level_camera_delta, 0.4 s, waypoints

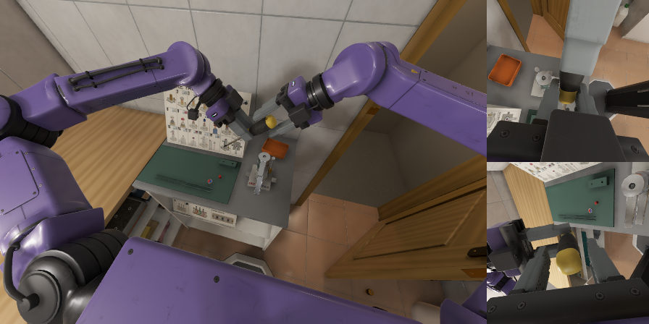R 60 282 324, -68 71 18, 69 70 -18, 55. L 15 323 334, 64 75 -17, -26 -1 -97, 27. Base. Head 14 54. Camera 655, 0 81 58, 100 0 0

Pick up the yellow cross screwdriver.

R481519504500500500500 L500500500500501500473 B500500500 E499500
